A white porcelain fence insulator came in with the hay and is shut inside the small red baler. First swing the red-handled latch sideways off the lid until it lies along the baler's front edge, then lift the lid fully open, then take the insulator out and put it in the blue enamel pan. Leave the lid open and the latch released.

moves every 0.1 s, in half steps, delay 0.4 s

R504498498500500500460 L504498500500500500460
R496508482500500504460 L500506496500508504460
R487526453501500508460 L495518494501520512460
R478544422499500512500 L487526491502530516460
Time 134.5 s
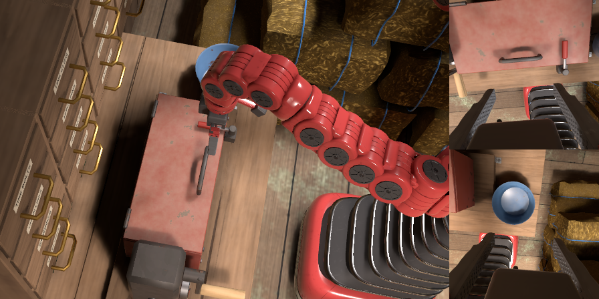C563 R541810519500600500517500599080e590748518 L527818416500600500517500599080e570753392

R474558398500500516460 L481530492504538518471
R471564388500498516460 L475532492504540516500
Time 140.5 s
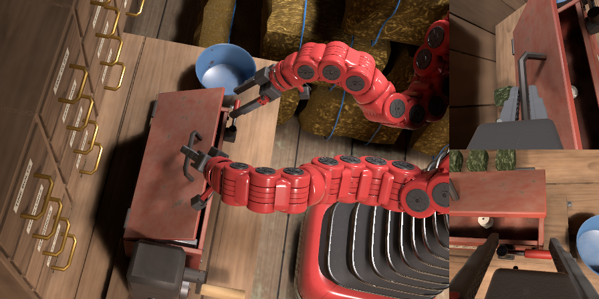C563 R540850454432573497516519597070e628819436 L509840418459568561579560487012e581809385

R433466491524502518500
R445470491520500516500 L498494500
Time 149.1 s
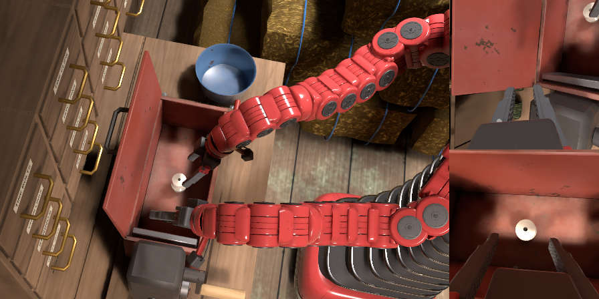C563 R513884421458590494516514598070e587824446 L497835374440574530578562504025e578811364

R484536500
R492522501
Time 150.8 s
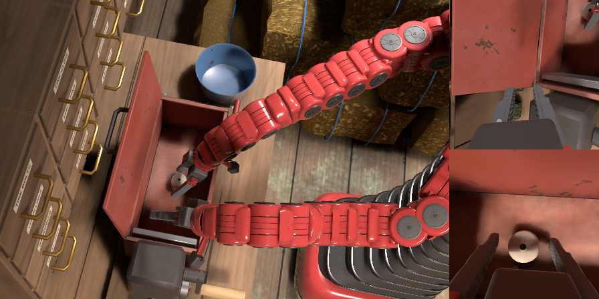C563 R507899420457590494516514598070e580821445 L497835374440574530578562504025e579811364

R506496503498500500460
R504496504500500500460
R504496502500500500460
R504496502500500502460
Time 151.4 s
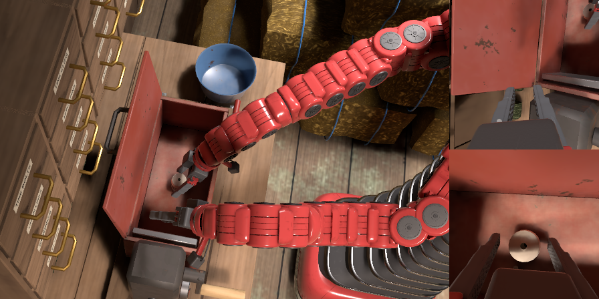C563 R507899420457590494516514598051e579821445 L497835374440574530578562504025e579811364

R506502503500500500490
R506502501
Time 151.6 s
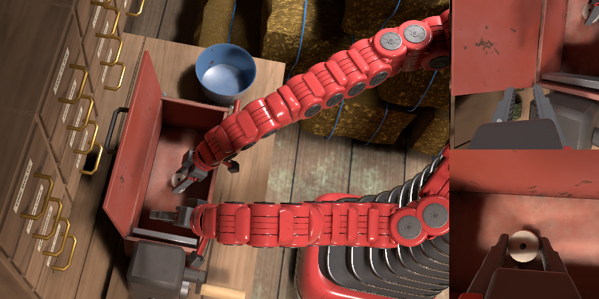C563 R507899420457590494516514598041e580820445 L497835374440574530578562504025e578811364

hold
hold
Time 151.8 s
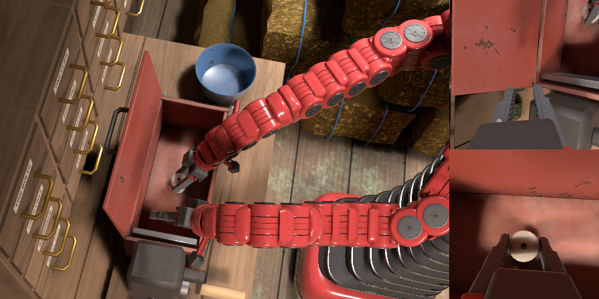C563 R507899420456590494516514598040e580820445 L497835374440574530578562504025e578811364

R506502501498500498500
hold
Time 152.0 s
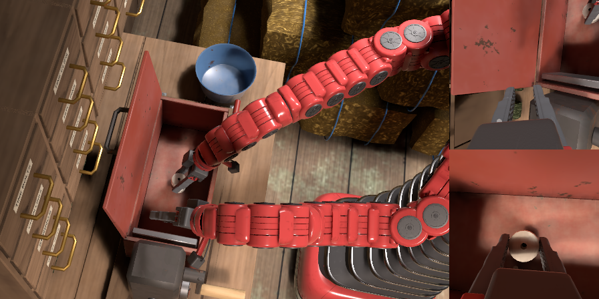C563 R507899420456590495516513598040e580821445 L497835373440574530578562504025e578811364

hold
hold
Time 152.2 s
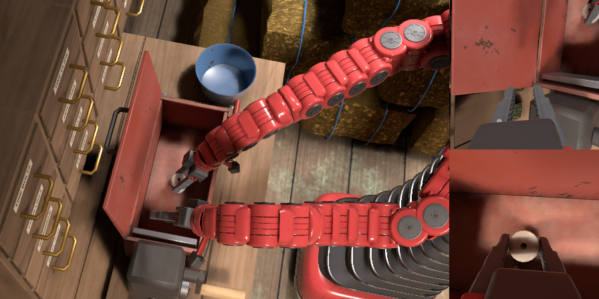C563 R507899420456590495516513598040e580821445 L497835374440574530578562504025e578811364

R516480502e503478514
R526458503
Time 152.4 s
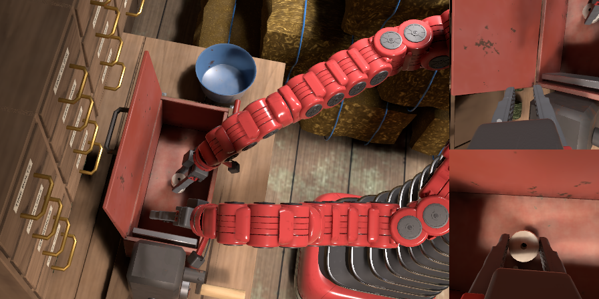C563 R507899420456590494516514598040e580820445 L497835374440574530578562504025e578811364

R535428511
R540410518500500498500 L504494504
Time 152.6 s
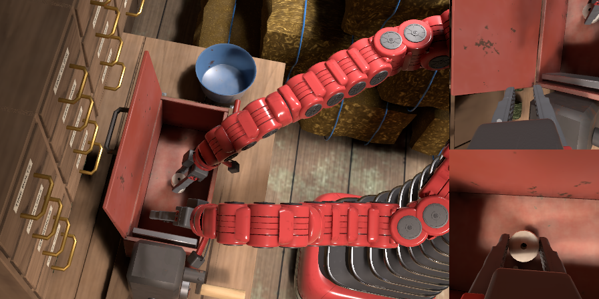C563 R507899420456590494516514598040e580820445 L497835374440574530578562504025e578811364

R534402537504500496500
R520400556507500493500
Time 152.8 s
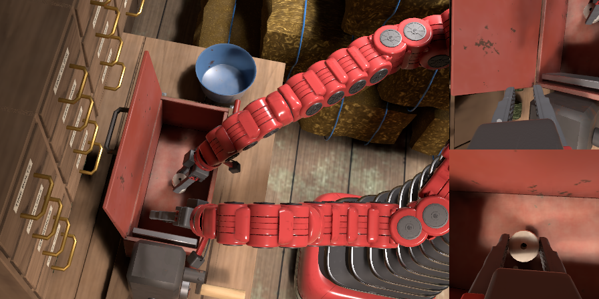C563 R508896420456590494516514598040e580817447 L497835374440574530578562504025e578811364

R504402576509500491500 L502498502
R495404589511500491500
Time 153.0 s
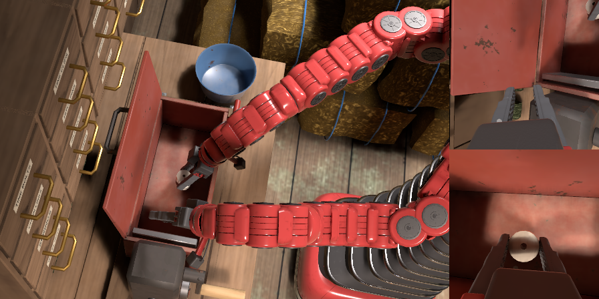C563 R512889421456590494516514598040e582809451 L497835373440574530578562504025e579811364

R494410597513498491500e489468549 Le498500496
R496416603513500491500e489484553 Le496500496
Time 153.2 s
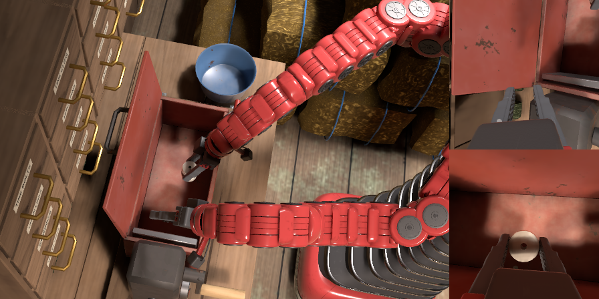C563 R514880425457590496516512598040e583803455 L497835374440574530578562504025e579811364

R505434612509500491500
R512452623
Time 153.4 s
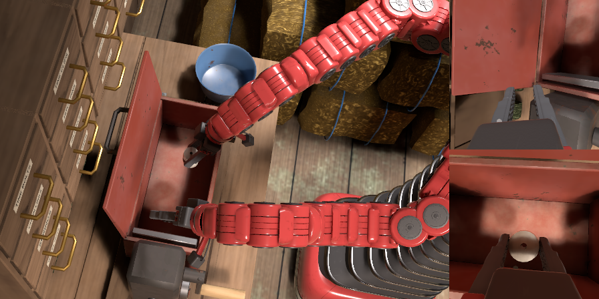C563 R513872433460592499516508598040e583798459 L497835374440574530578562504025e578811364

R515472615504500498500
R517488591
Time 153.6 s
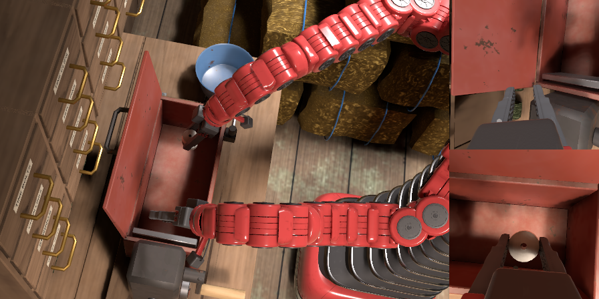C563 R513864442462593502516504599040e583796464 L497835374440574530578562504025e578811364

R512494565
R511496551
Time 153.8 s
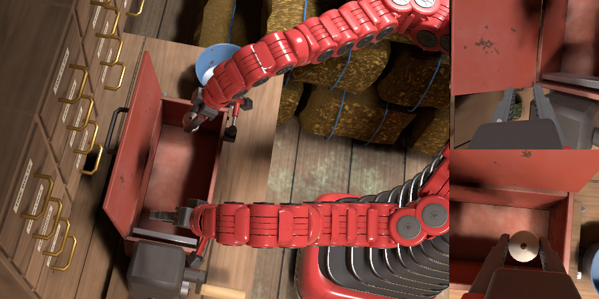C563 R513859452464593504516502599040e583795471 L497835373440574530578562504025e578811364

R509496547e506526523
R511498553e513558507
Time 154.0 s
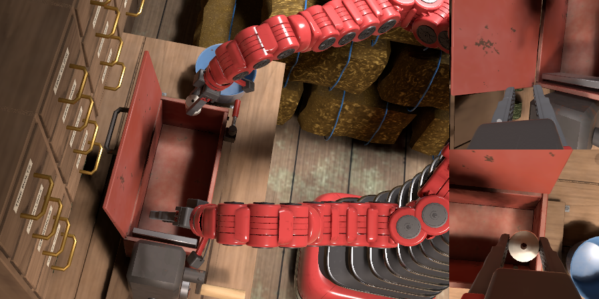C563 R515858462464593505516501599040e585795478 L497835374440574530578562504025e578811364

R518502564500500500500e516576494
R522506576e517570492
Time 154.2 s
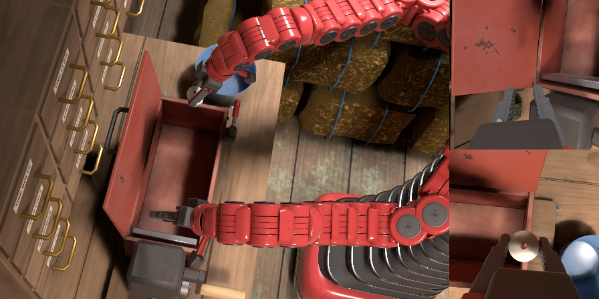C563 R515858466464593505516500599040e586796481 L497835374440574530578562504025e578811364

R526512582e517560490
R533524589502500502500e520564482
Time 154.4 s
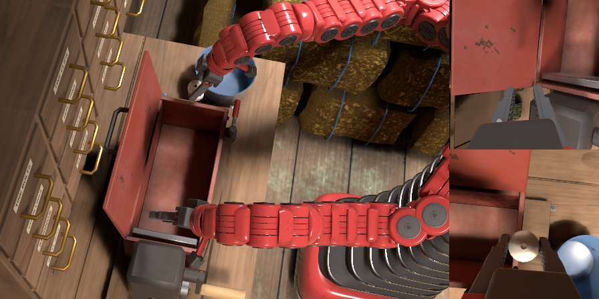C563 R516858470464593505516501599040e588800482 L497835374440574530578562504025e578811364

R541538592e523570474
R553558589502502504500e523582464
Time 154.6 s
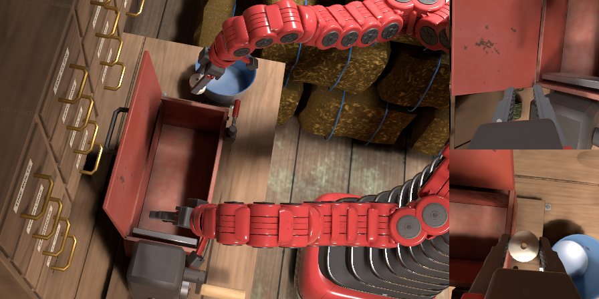C563 R517858477464593504515501599040e590807482 L497835374440574530578562504025e578811364

R562572582504502504500e526588463
R566582576505502506500e534590475 Le498500498
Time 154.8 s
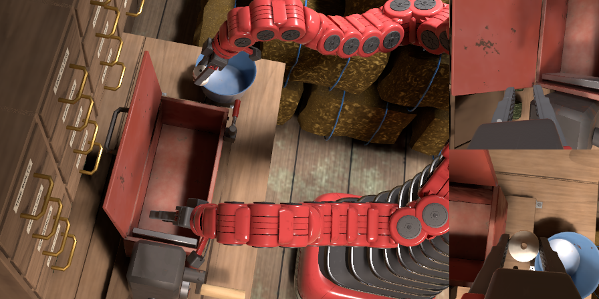C563 R520860484464593504515501599040e592812481 L497835374440574530578562504025e578811364

R565582570505500506500
R556572561505500506500
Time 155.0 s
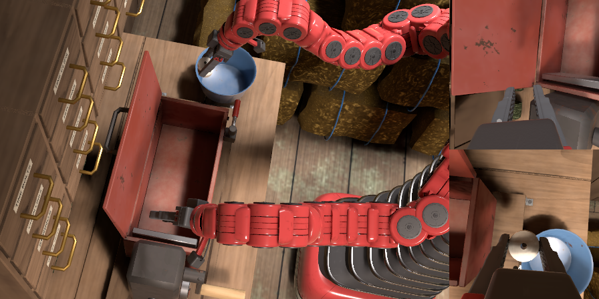C563 R524865493462593504515502599040e594819478 L497835374440574530578562504025e578811364

R547558548
R529532529
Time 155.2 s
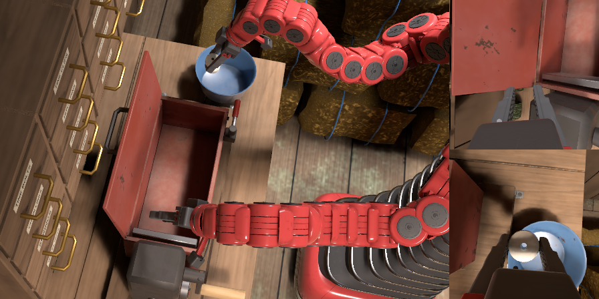C563 R530873500461592505516502599040e598827475 L497835374440574530578562504025e578811364

L502498502
hold
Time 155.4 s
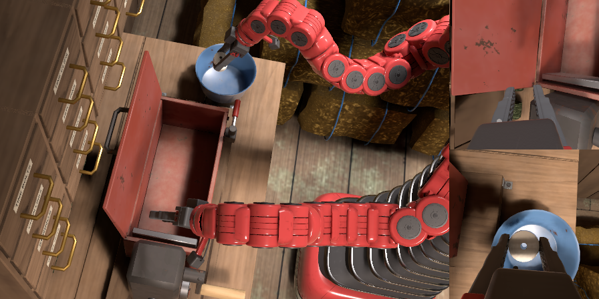C563 R535880505459591506516501599040e601834474 L497835374440574530578562504025e578811364

hold
hold
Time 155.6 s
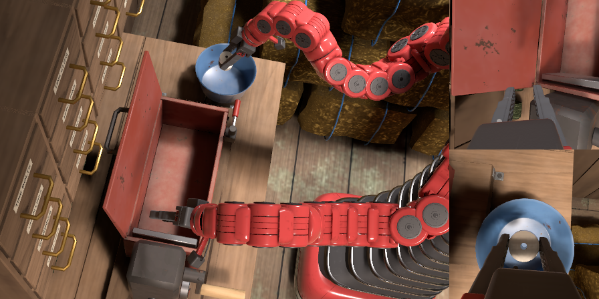C563 R539884509459591506516500599040e604837475 L497835374440574530578562504025e578811364

hold
L504496502
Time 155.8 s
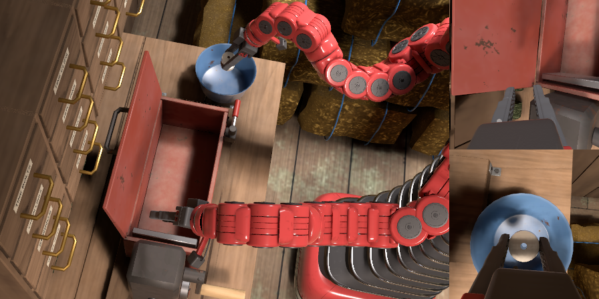C563 R539885509459591507516500599040e604837475 L497835374440574530578562504025e578811364

R500496500
hold
R500498500
R502498500
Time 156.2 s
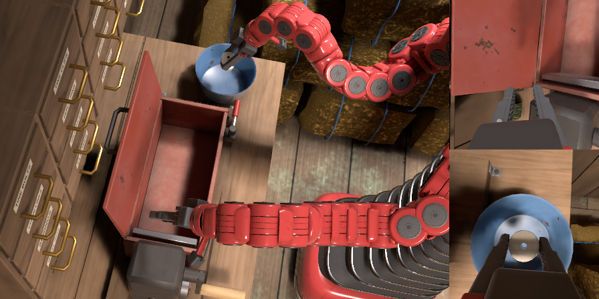C563 R539884509459591507516500599040e604837475 L497835374440574530578562504025e578811364

hold
hold
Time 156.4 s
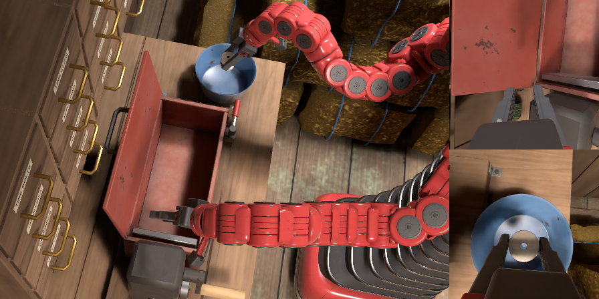C563 R538884509459591507516500599040e603837475 L497835374440574530578562504025e578811364

R502524500
R502552500
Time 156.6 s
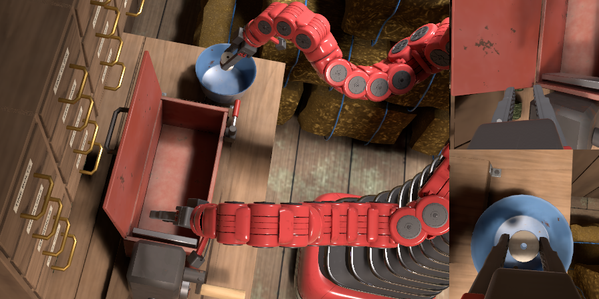C563 R538884509459591507516500599040e603837475 L497835374440574530578562504025e578811364

R502578502
R504584502
R504578502
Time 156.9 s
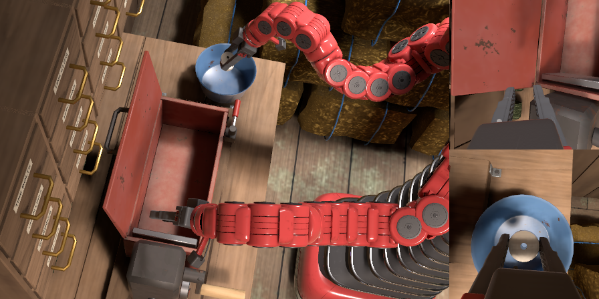C563 R538885509459591507516500599040e604838475 L497835374440574530578562504025e578811364

R506566499
R504550500
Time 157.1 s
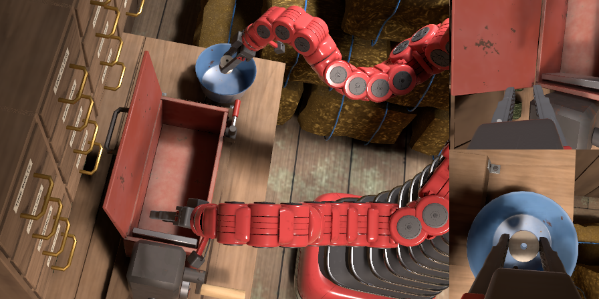C563 R538892509459591507516500599040e605841475 L497835374440574530578562504025e578811364

R502538502
R502522502
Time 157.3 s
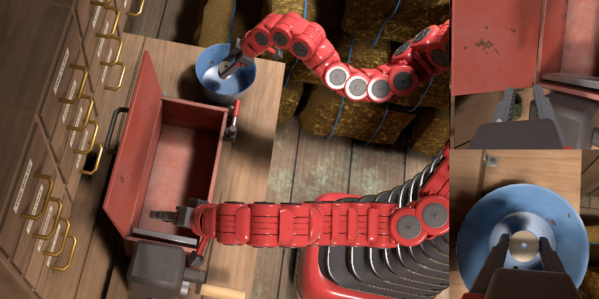C563 R538900509459591507516500599040e607846476 L497835374440574530578562504025e578811364

R502510502
hold
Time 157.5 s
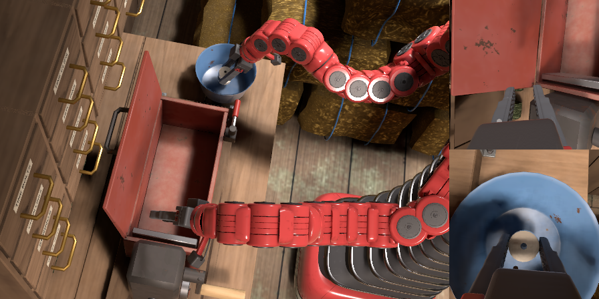C563 R538905509459591507516500599040e608849476 L497835374440574530578562504025e578811364

hold
R502500500500500500540 L502498502500500502540
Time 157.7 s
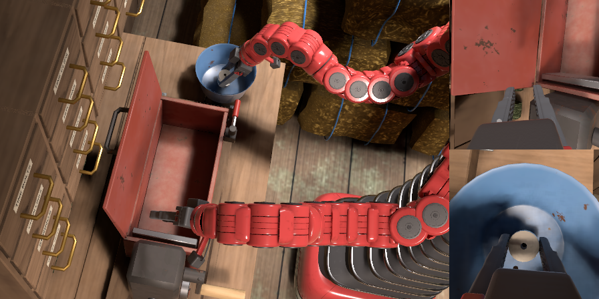C563 R538908509459591507516500599040e608850477 L497835374440574530578562504025e578811364

L502498502500500502540
L502496502500500500540
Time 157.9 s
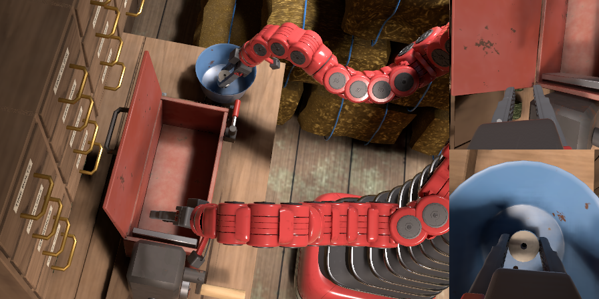C563 R538908509458591507516500599040e608851477 L497835374440574530578562504025e578811364

L502496500500500500536
hold
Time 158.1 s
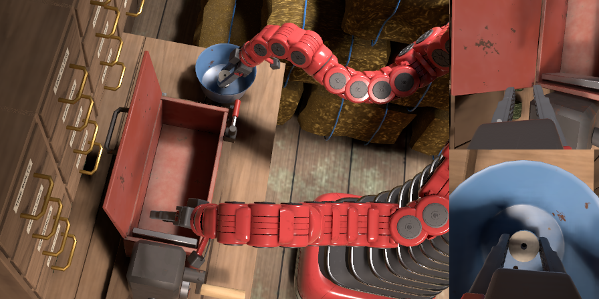C563 R538908509458591507516500599040e608851477 L497835374440574530578562504030e578811364

hold
hold
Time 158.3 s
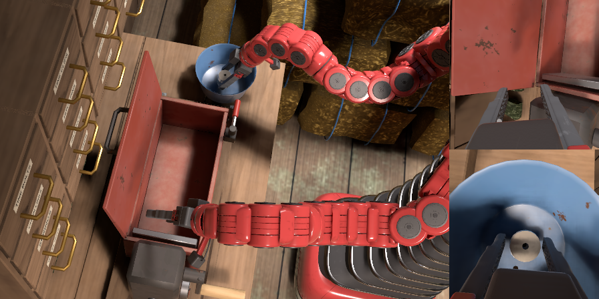C563 R538909509458591507516500599065e608851477 L497835374440574531578562504059e578811364

hold
R506482499 L508490499
